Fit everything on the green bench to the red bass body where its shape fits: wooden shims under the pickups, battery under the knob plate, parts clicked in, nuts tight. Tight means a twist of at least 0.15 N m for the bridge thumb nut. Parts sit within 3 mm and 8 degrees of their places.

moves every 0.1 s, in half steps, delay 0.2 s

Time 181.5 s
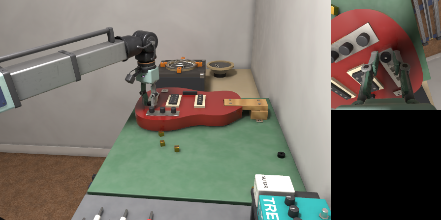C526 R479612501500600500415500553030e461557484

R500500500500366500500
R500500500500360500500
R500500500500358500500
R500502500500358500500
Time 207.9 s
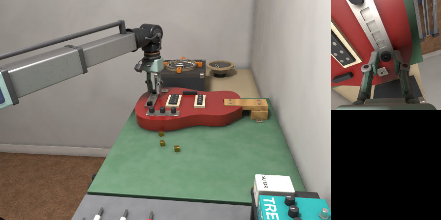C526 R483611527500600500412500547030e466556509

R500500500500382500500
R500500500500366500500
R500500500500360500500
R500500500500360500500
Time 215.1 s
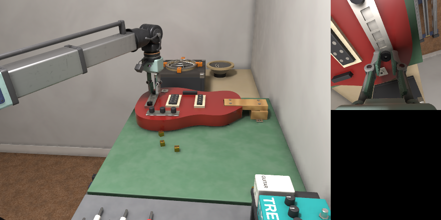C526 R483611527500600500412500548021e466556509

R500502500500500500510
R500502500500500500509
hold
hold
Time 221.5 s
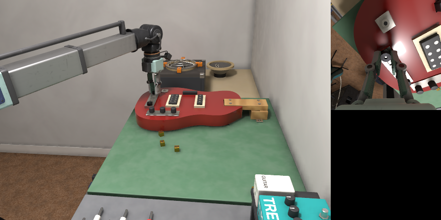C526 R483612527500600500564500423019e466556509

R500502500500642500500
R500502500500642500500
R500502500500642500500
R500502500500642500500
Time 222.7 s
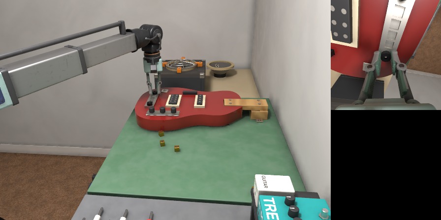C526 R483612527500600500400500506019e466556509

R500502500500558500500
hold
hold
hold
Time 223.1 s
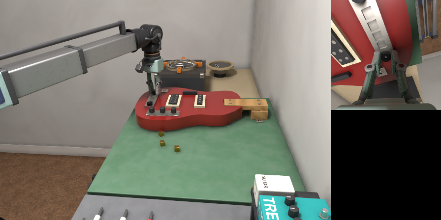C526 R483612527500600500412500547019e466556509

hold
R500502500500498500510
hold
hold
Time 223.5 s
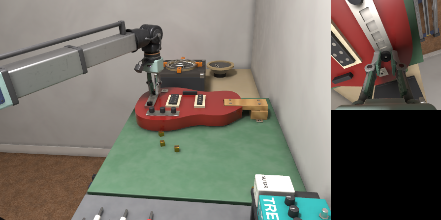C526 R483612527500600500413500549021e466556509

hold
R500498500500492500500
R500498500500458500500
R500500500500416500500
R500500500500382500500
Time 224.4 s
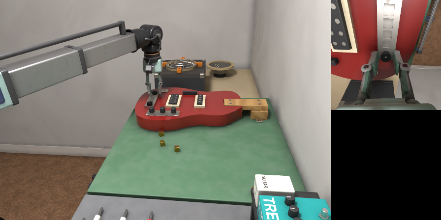C526 R483612527500600500401500487029e466556509

R500500500500358500500
R500500500500358500500
R500500500500358500500
R500500500499358502500
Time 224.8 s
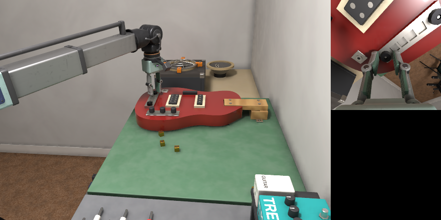C526 R483612527500600500439500421029e466556509

R500500500499360502500
R500500500500360500500
R500500500500358500500
R500500500500358500500
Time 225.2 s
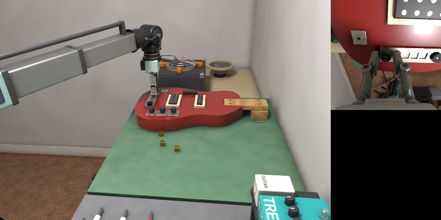C526 R483612527500600500512500401029e466556509

R500500500500358500500
R500500500500358500500
R500500500500358500500
R500500500500358500500
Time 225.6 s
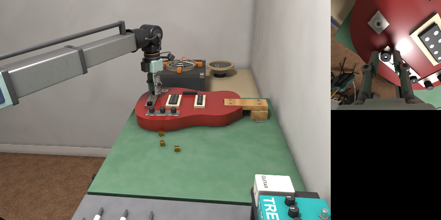C526 R483612527500600500578500437029e466556509

R500500500500358500500
R500500500500358500500
R500500500500358500500
R500500500500358500500
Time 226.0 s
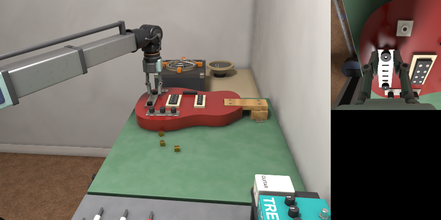C526 R483612527500600500599500510029e466556509

R500500500500358500500
R500500500500358500500
R500500500500358500500
R500500500500358500500
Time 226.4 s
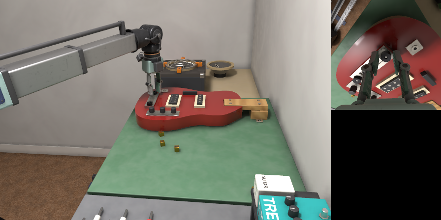C526 R483612527500600500564500577029e466556509

R500500500500358500500
R500500500500360500500
R500500500500366500500
R500500500500402500500
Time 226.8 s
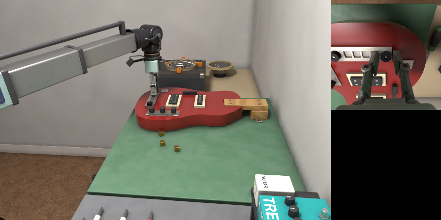C526 R483612527500600500491500600029e466556509

hold
R500500500500476500500
R500500500500492500471
hold
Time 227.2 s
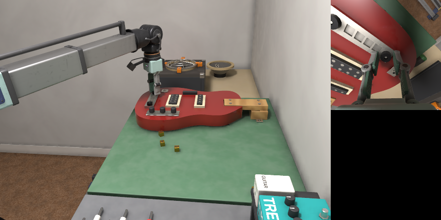C526 R483612527500600500444500583029e466556509

hold
hold
R500500500500508500500
R500500500500544500500
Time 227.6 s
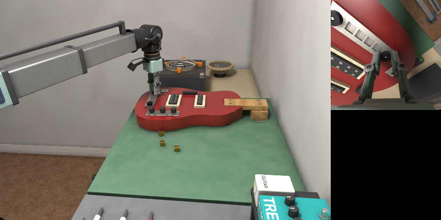C526 R483612527500600500442500581021e466556509

R500500500500586500500
R500500500500618500500
R500500500500632500500
R500500500500638500500
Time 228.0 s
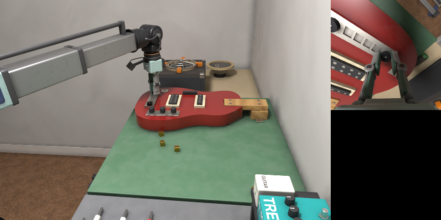C526 R483612527500600500466500594021e466556509

R500500500500640500500
R500500500500642500500
R500500500500642500500
R500500500500642500500
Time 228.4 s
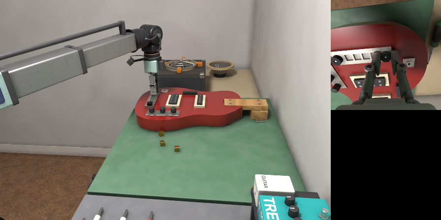C526 R483612527500600500539500592021e466556509

R500500500500642500500
R500500500500642500500
R500500500500642500500
R500500500500642500500
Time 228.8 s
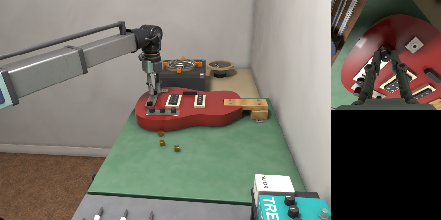C526 R483612527500600500592500538021e466556509

R500500500500642500500
R500500500500642500500
R500500500500642500500
R500500500500642500500
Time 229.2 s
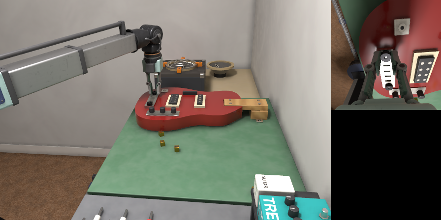C526 R483612527500600500593500462021e466556509

R500502500500642500500
R500502500500642500500
R500502500500642500500
R500502500500642500500
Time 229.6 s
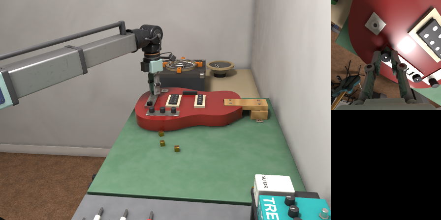C526 R483612527500600500540500408021e466556509

R500502500500642500500
R500502500500642500500
R500502500500642500500
R500502500500642500500
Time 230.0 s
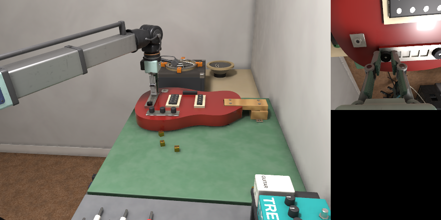C526 R483612527500600500464500407021e466556509

R500502500500642500500
R500502500499642502500
R500502500499642502500
R500502500499642502500
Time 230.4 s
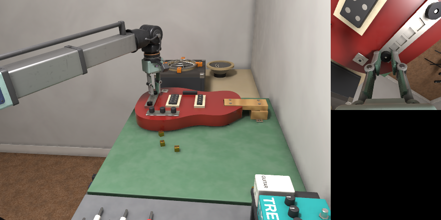C526 R483612527500600500409500459021e466556509

R500502500500634500500
R500502500500598500500
R500502500500558500500
hold
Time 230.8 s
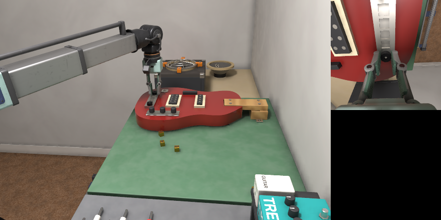C526 R483612527500600500405500532021e466556509

hold
hold
hold
R500502500500498500510
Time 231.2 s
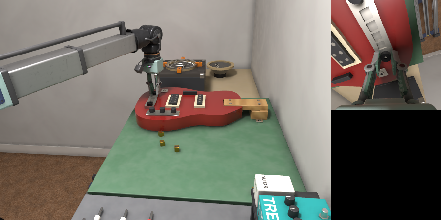C526 R483612527500600500412500548021e466556509

R500502500500498500509
hold
hold
R500498500500492500500
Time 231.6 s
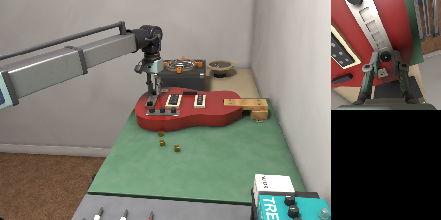C526 R483612527500600500412500548030e466557509

R500498500500454500500
R500500500500410500500
R500500500500376500500
R500500500500360500500
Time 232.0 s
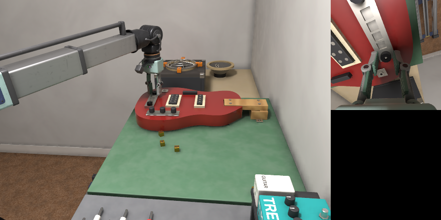C526 R483612527500600500407500537030e466556509

R500500500500354500500
R500500500500350500500
R500500500500350500500
R500500500500350500500
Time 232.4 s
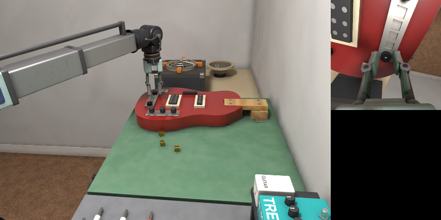C526 R483612527500600500407500464030e466557509

R500500500500350500500
R500500500500350500500
R500500500500350500500
R500500500500350500500
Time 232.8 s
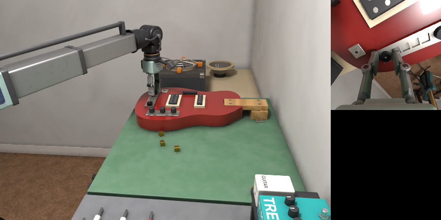C526 R483612527500600500463500407030e466557509

R500500500500350500500
R500500500500350500500
R500500500500350500500
R500500500500350500500
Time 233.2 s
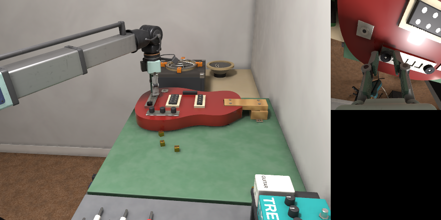C526 R483612527500600500543500410030e466557509

R500500500500350500500
R500500500500350500500
R500500500500350500500
R500500500500350500500
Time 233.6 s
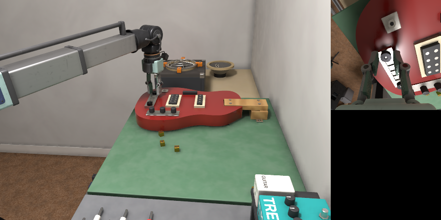C526 R483612527500600500595500470030e466557509

R500500500500350500500
R500500500500350500500
R500500500500350500500
R500500500500358500500
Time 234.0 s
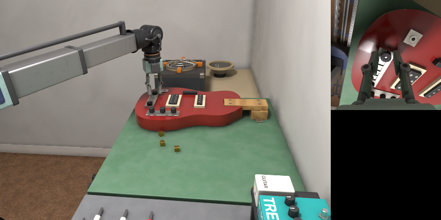C526 R483612527500600500587500550030e466557509

R500500500500396500500
hold
hold
R500500500500492500470
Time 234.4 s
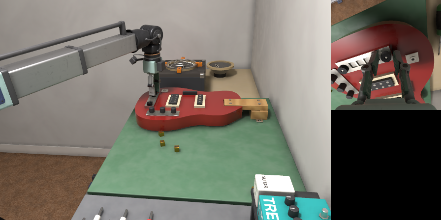C526 R483612527500600500534500594030e466557509

hold
hold
hold
R500500500500506500500
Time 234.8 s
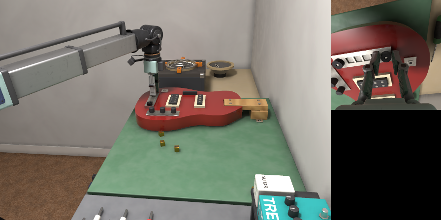C526 R483612527500600500528500596021e466556509

R500500500500542500500
R500500500500582500500
R500500500500614500500
R500500500500628500500
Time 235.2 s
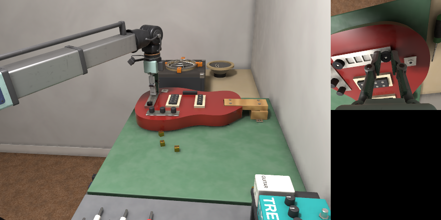C526 R483612527500600500538500592020e466557509

R500500500500632500500
R500500500500634500500
R500500500500634500500
R500500500500636500500
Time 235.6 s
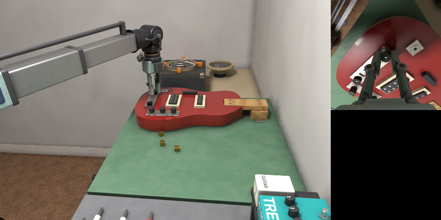C526 R483612527500600500588500548020e466557509

R500500500498636499500
R500500500498636499500
R500500500498636499500
R500500500500636500500
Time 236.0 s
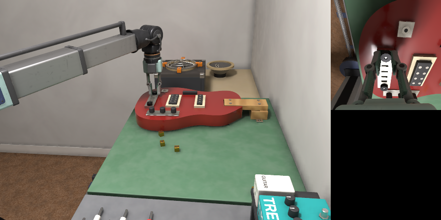C526 R483612527500600500597500476020e466557509

R500500500500638500500
R500500500500634500500
R500500500500622500500
R500500500500610500500
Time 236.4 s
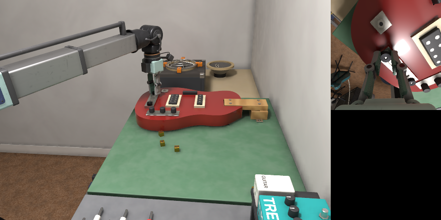C526 R483612527500600500555500417020e466557509

R500500500500596500500
R500500500500582500500
R500500500500570500500
R500500500500558500500
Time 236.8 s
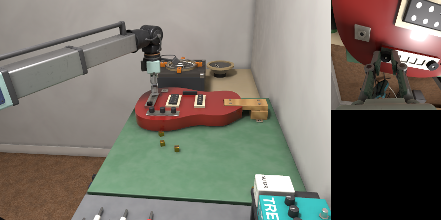C526 R483612527500600500500500400021e466557509

R500500500500540500500
hold
hold
hold
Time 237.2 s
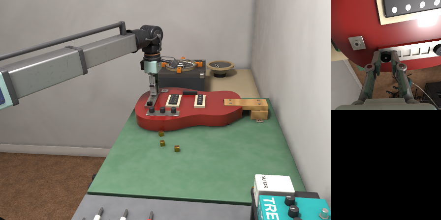C526 R483612527500600500471500404020e466557509

hold
hold
R500500500500524500500
R500500500500544500500
R500500500500544500500
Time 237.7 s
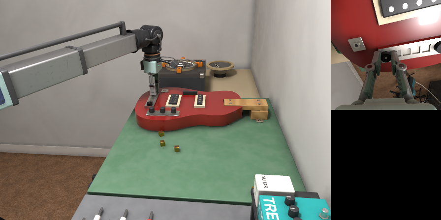C526 R483612527500600500469500405019e466557509

hold
hold
hold
hold
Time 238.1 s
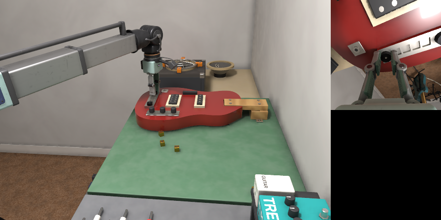C526 R483612527500600500451500413020e466557509

hold
R500500500500504500510
hold
hold
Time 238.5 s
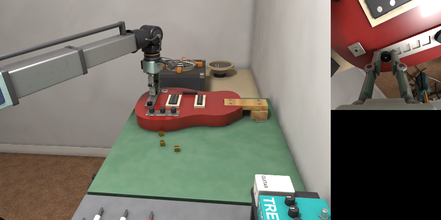C526 R483612527500600500451500413021e466557509

hold
R500494500
R500482500
R503470488500502500500
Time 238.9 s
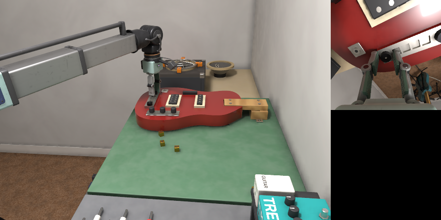C526 R483612527500600500449500414030e466557509

R507462466500506500500
R515464434500514500496
R523472405500528500500
R527480385500540500500
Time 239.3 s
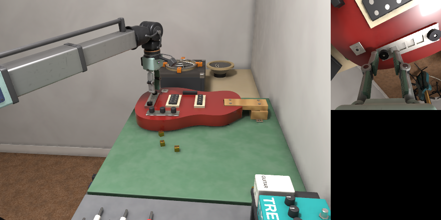C526 R484607523500600500447500415030e467552505

R530488375500548500500
R531494369500550500500
R531500369498552499500
R531504369498552499500
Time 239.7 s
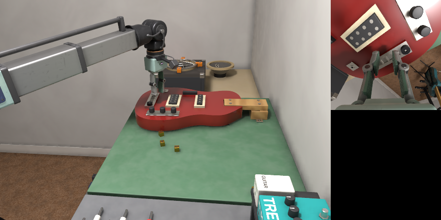C526 R488605504500600500429500430026e470550487

R531506369498552499500
R531510369500552500500
R531512369500552500500
R531516369500552500500
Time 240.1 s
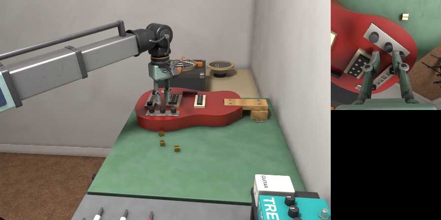C526 R493605483500600500412500453026e473551468

R530520370500552500500
R530526370500552500500
R531532373497550501500
R527540385497544501500
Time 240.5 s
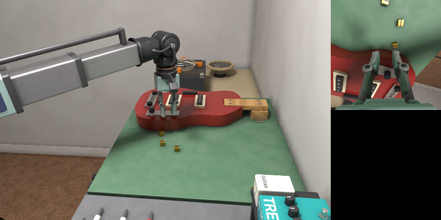C526 R498608462500600501402500480026e477553449

R523548405498532499500
R516550432500520500500
R509546462
R504534482
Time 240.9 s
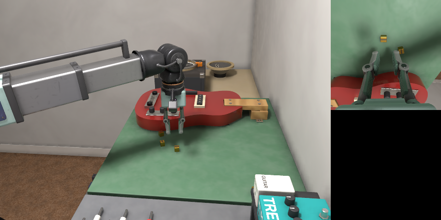C526 R502615446500600500400500501026e480559435

R501524494
R501514498
R500508500
hold
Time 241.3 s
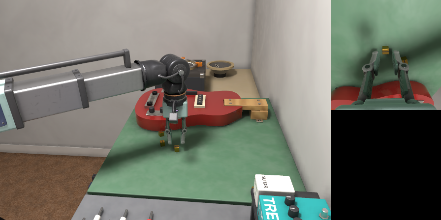C526 R502620444499600500400499503026e480563433

hold
hold
R500508500
R502516501498502499500
R502524501
